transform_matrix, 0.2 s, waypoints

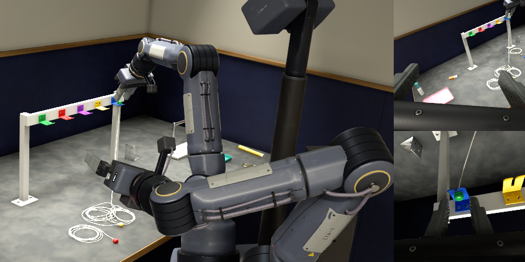R 200 -760 281, 28 -52 -81, 88 48 0, 28. L 344 69 378, 25 -96 -7, -90 -21 -37, 110. Camera 531 1136 823, -29 -90 -32, -96 27 10
right matrix: -0.389 0.878 0.280 0.200 0.708 0.479 -0.519 -0.760 -0.590 -0.004 -0.808 0.281; gripper: 0.028
left matrix: -0.343 -0.904 0.253 0.344 -0.158 -0.210 -0.965 0.069 0.926 -0.371 -0.071 0.378; gripper: 0.110

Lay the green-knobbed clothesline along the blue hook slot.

right matrix: -0.375 0.878 0.298 0.189 0.689 0.479 -0.544 -0.739 -0.620 0.001 -0.784 0.301
left matrix: -0.344 -0.904 0.253 0.344 -0.157 -0.210 -0.965 0.069 0.926 -0.372 -0.070 0.378
